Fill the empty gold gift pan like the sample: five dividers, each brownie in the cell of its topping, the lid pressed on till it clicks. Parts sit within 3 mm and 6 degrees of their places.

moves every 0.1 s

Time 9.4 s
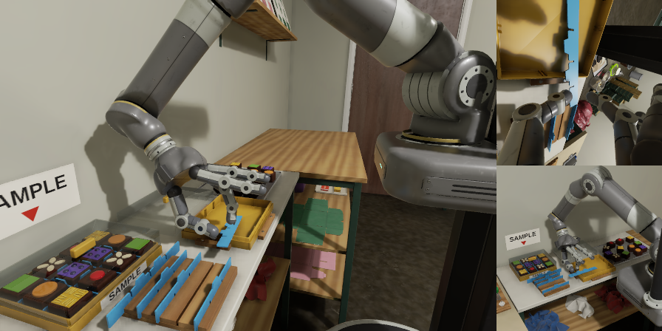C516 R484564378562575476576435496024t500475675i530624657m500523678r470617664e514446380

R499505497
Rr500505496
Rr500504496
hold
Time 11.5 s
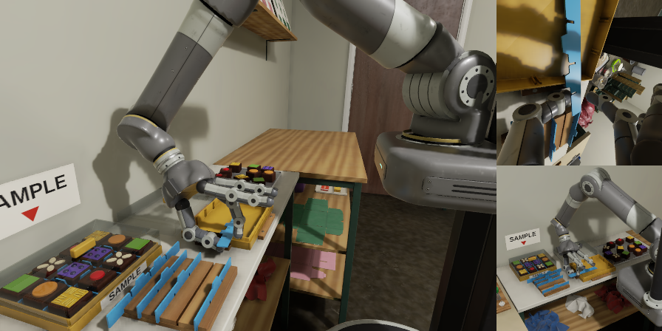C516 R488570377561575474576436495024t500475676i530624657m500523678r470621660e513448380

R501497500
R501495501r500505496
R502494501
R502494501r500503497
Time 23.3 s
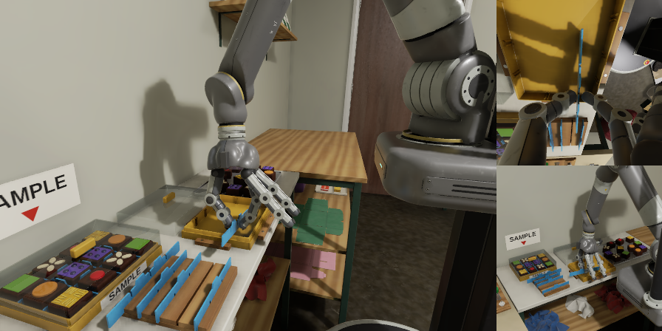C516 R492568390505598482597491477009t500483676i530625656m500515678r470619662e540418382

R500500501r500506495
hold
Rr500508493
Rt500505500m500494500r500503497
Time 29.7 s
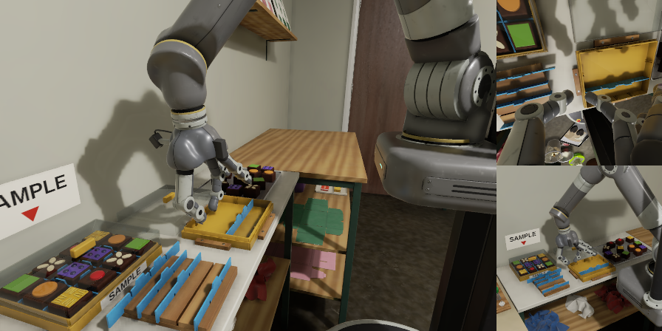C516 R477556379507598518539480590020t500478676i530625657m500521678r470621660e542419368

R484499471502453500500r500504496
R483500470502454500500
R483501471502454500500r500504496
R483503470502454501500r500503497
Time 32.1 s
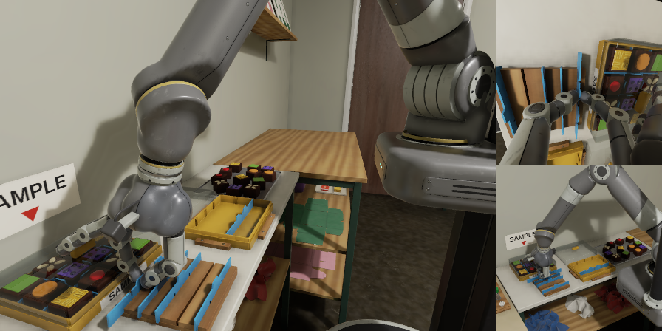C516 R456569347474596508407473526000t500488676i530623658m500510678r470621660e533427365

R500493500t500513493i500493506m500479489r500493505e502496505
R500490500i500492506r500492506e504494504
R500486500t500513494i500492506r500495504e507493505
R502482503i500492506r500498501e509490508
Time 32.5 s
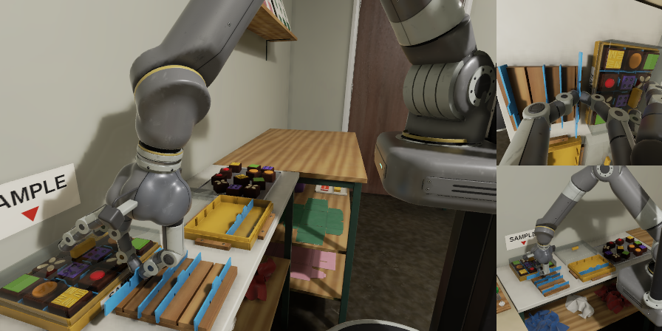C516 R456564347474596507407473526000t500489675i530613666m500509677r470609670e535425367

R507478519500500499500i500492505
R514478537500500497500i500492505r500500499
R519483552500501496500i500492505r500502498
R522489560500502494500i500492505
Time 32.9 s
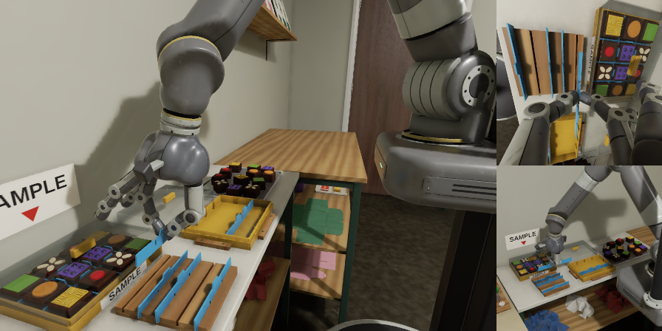C516 R464556365478597508407476527000t500489675i530604672m500509677r470603674e542417378

R524494563500502493500i500492504r500505497
R524498564500502493500
R524503563501501494500
R523507562501501494500i500497501
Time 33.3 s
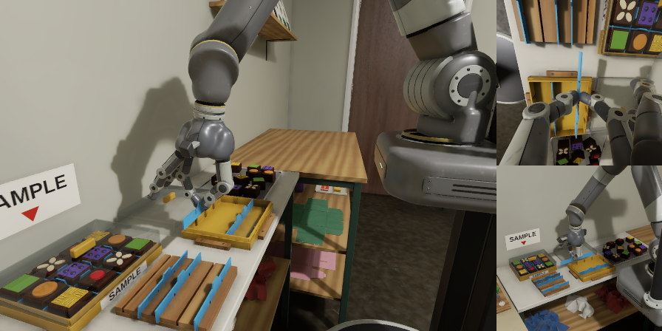C516 R475556392487599508405485529000t500489675i530597675m500509677r470607671e548412392

R519512552500502495500
R515515540500501496500
R508510522
hold
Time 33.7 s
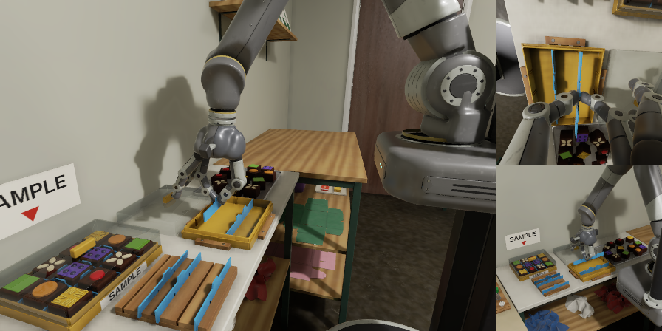C516 R481560407491599507405490530000t500489675i530595676m500509677r470608670e547413400

R501500500501501500500
hold
hold
hold
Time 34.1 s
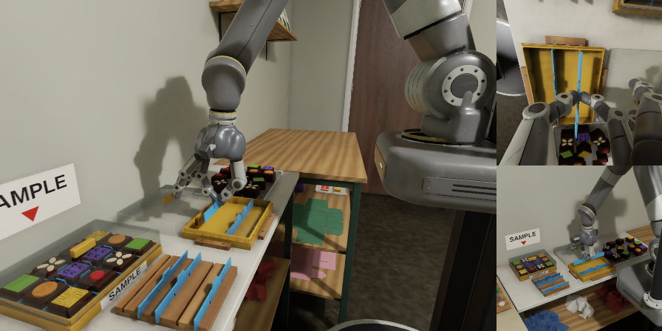C516 R481560407492599508405489531000t500489675i530595676m500509677r470608670e547413399

R500502500499500503500
R501504500497499505500
R503505500497499506500
R502505500497500505500
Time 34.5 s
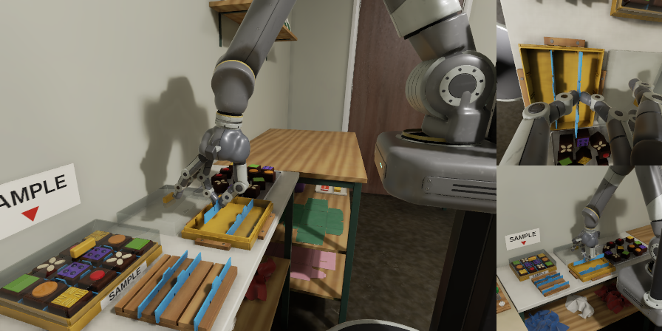C516 R482562407484599505406484530000t500489675i530595676m500509677r470608670e548413401

R501505500
R500506500499500501500
R500506500
R501504501
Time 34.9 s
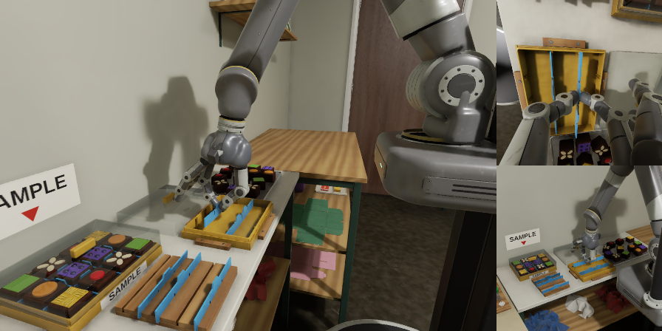C516 R482565407483598504406483531000t500489675i530595676m500509677r470608670e547414402

R501503503
R501502504
R500503503
R500504501501500500500
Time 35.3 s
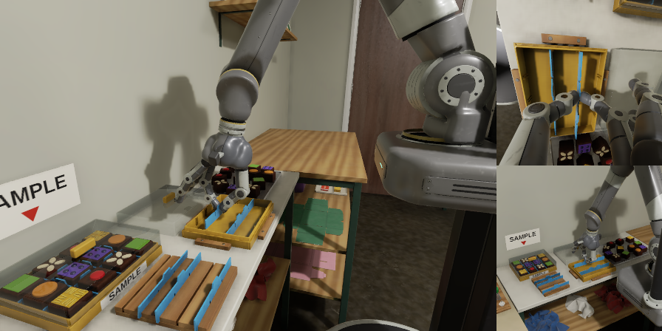C516 R482566408483598503406483531000t500489675i530595676m500509677r470608670e546414403

R500504499502500499500
R500504499502500499500
R499505498502500500500
R500505498502500501500
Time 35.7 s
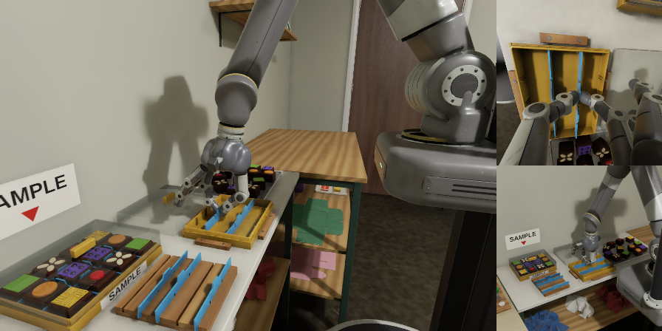C516 R482568407484598506406483530000t500489675i530595676m500509677r470608670e544415400

R500505498502500502500
R500505498502500502500
R500505499
R500504500
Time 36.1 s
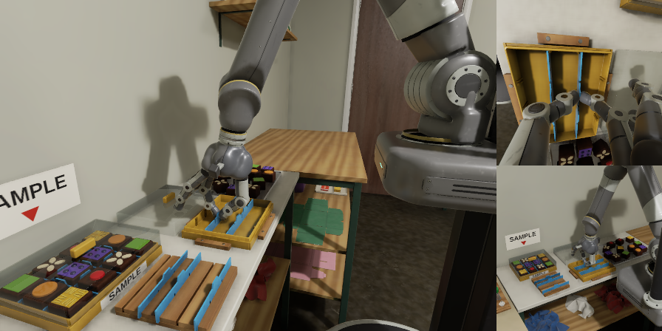C516 R482571407482598509407480530000t500489675i530595676m500509677r470608670e542416396

R500502500500500501500
hold
hold
Rt500511495m500483492
R500501500t500504498m500493497
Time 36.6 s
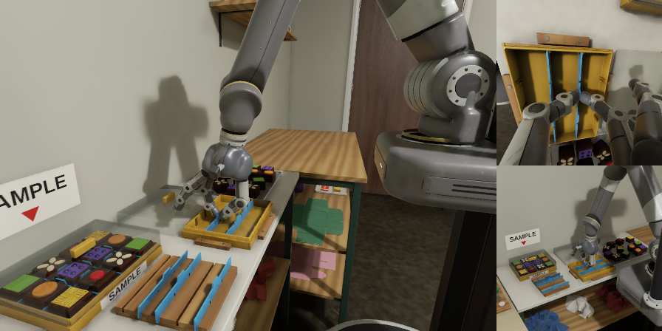C516 R482571407481598509407479530000t500489675i530595676m500509677r470608670e542416396

Rt500499500m500501500
R500500500t500498500m500502500
R500499500t500497500m500503500
R500497500t500496500m500503500
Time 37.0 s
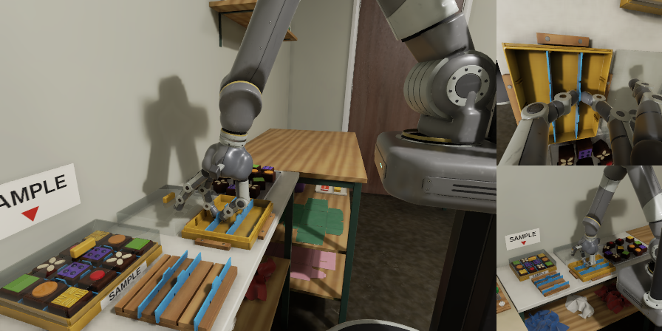C516 R482571407481598509407479530002t500486675i530595676m500512678r470608670e542416396

R500490500t500491500i500512494m500508500r500507495
R501483497i500517491
R503481479500500499500t500494501i500517490r500513490
R504484459499499498500i500516489
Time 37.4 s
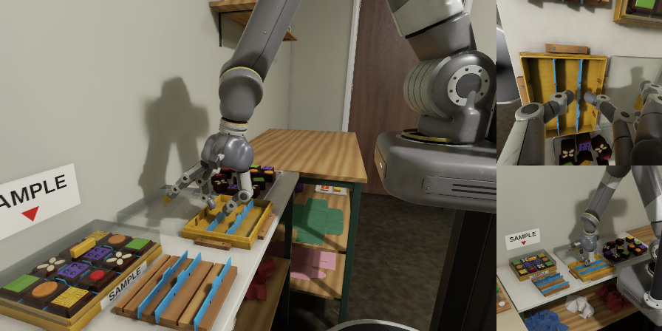C516 R482564400481598508407480530017t500479675i530611667m500519678r470617663e547413394

R504489444499499497500i500514490m500502501r500509492
R505493439499499497500t500499500i500510492
R505497436498499497500i500505495m500501500r500504496
R505499436498498497500r500505496
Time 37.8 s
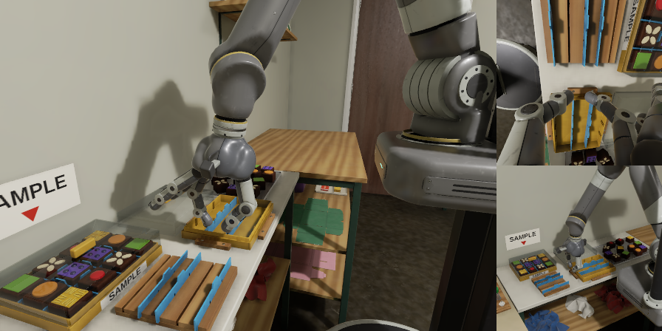C516 R484561373485599506405484528019t500478676i530623658m500520678r470620661e550412383

R505502437498498497500i500502499r500503497e494506481
R505504438498499497500r500504496
R505507447498499497500r500502498
R504509460
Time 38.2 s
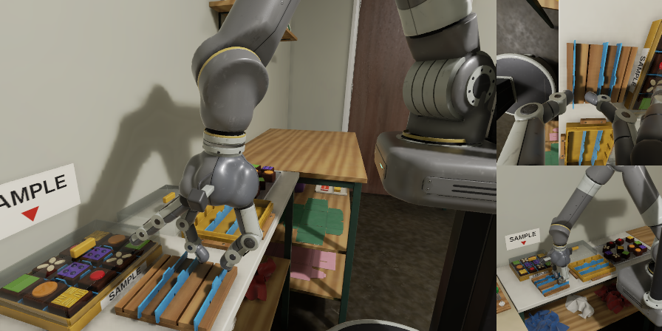C516 R486563348490599504404489527019t500478676i530625657m500521678r470625657e546415374

R502506479
R501502494499500500500
hold
R500500501
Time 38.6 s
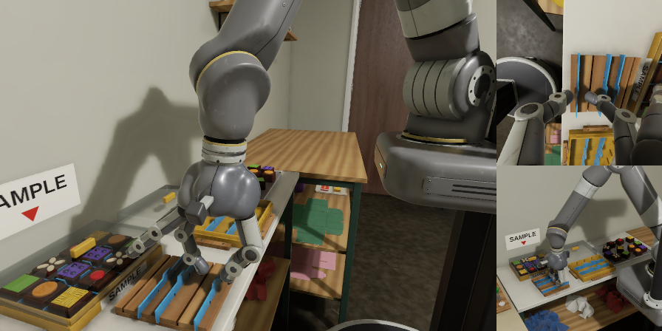C516 R486565344490599503404489527020t500478676i530625657m500521678r470625656e545417371

R500501500t500504500m500496500
R499506500t500505500
R499511501m500496500
R499511501t500505500m500496500
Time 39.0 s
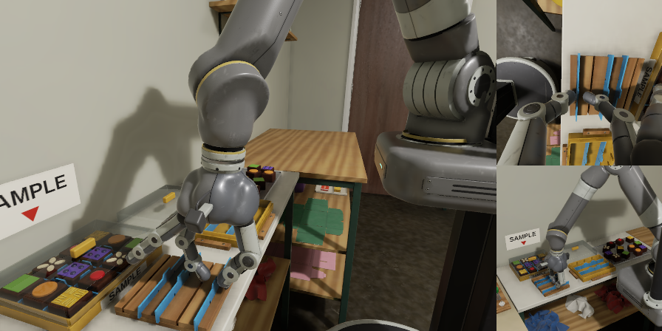C516 R486568344490599503404489527011t500482676i530625657m500517678r470625656e543418370

R500508500t500505500m500496500
R500505500t500505500m500496500
Rt500505500m500496500
Rt500505500m500496500
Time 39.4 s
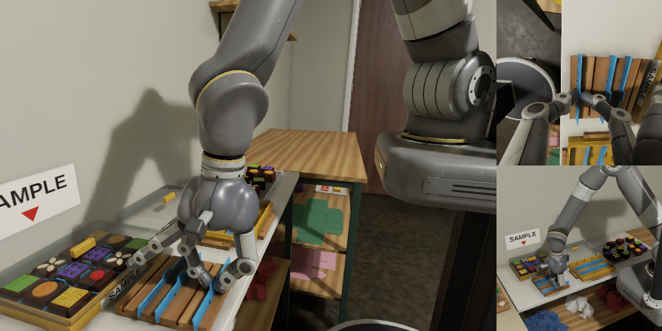C516 R486570344490599503404489527002t500487676i530625657m500512678r470625656e542419369

Rt500505500m500495500
R500499500t500501500m500499500
R500497500t500505497i500498502m500491496r500496503
R500493500t500510495i500494505m500483492r500493506
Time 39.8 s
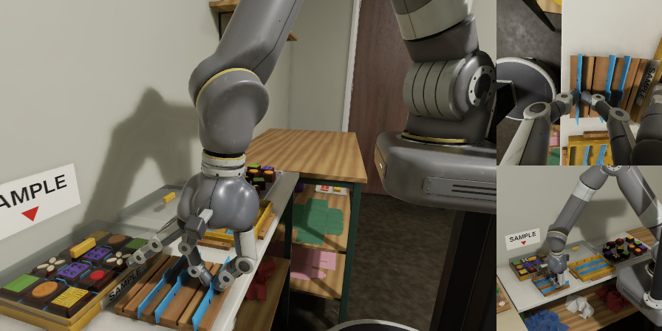C516 R486569344490599503404489527000t500489676i530624658m500510678r470623658e542419370

R500490501t500513493i500493506m500479489r500493506
R500486501i500492506r500492506
R501482503500498500500t500513494i500492506m500480490r500492506
R500483517499487500500i500492506r500492506
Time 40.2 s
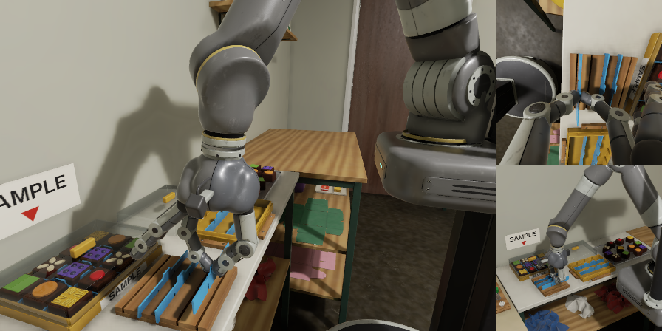C516 R486562346489599502403489523000t500490675i530614666m500509677r470614666e546416372

R499487534499476499500i500492505r500492505
R498492540499471499500i500492505r500492505
R499496538499470500500i500492505r500492505
R499498536499470500500i500492505r500492505
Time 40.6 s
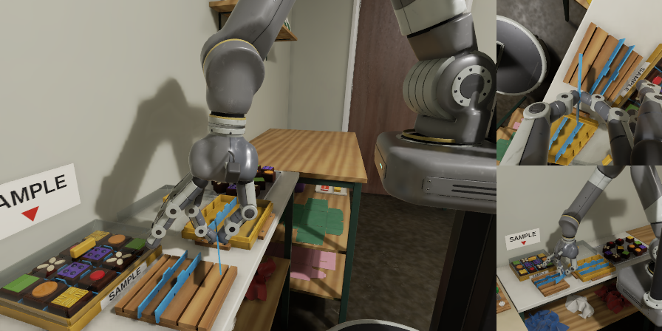C516 R486559362490599496403489479000t500490675i530605672m500509677r470604672e548412387

R498498536499469499500i500493504r500492504
R499500536499469499500
R499501535499469499500
R498502537499467499500i500498501r500497501
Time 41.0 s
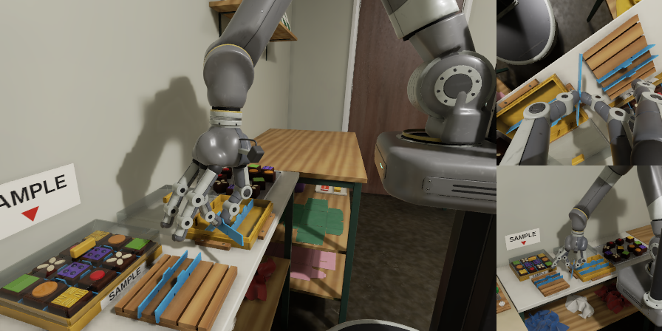C516 R486559378494599491424489436000t500490675i530599675m500509677r470597675e549413403

R498503541499466498500
R498505542499466498500
R498508540499469499500
R498509533500476500500
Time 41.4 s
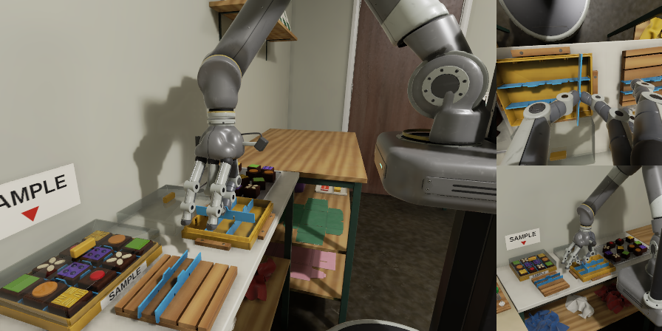C516 R485562396501599488463489408000t500490675i530598675m500509677r470595676e547418420

R499506517500488500500
hold
R501500499501500500500
hold
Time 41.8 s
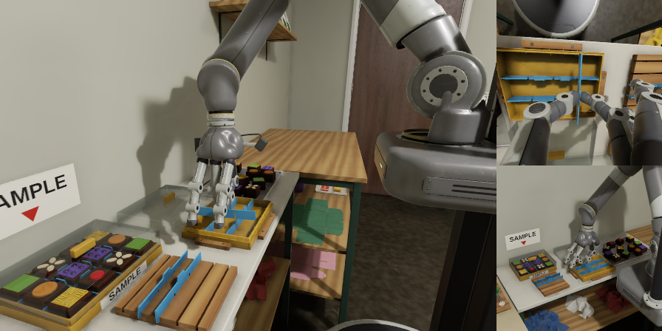C516 R485563398502599488469489406000t500490675i530598675m500509677r470595676e547419423

R500500501500500500500
R499503502498500500500
R499505502496500500500
R500505502496500500500
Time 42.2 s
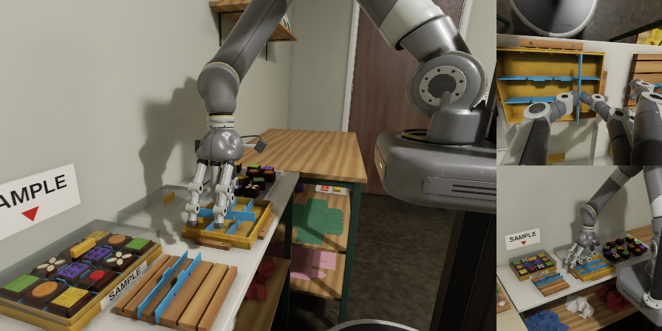C516 R485564399502599484469486406000t500490675i530598675m500509677r470595676e546421425

R500505501
R500505500
R497503501
R496502501
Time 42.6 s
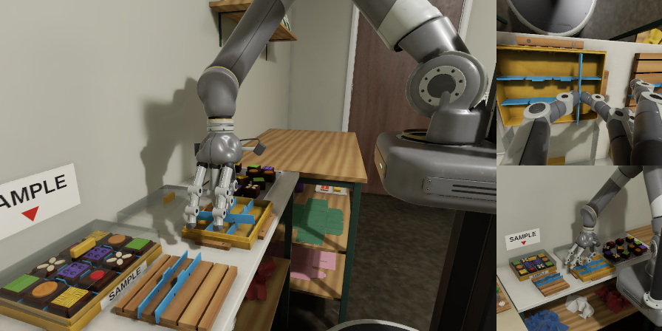C516 R484566399502599483469485406000t500490675i530598675m500509677r470595676e545422427

R498503501
R499504500500500501500
R500504500500500502500
R501504500501500503500
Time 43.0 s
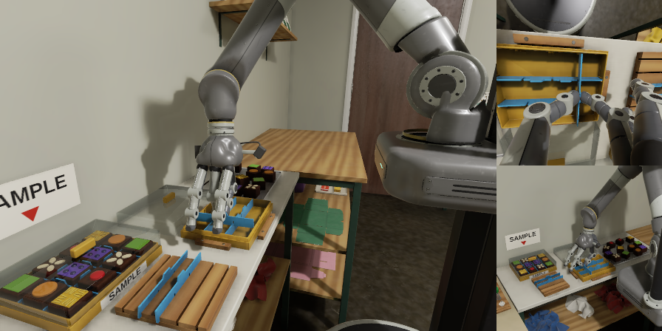C516 R484567399500599484469484406000t500490675i530598675m500509677r470595676e545423428

R501504500501500503500
R502504499501500503500
R502505499
R502505500500500501500
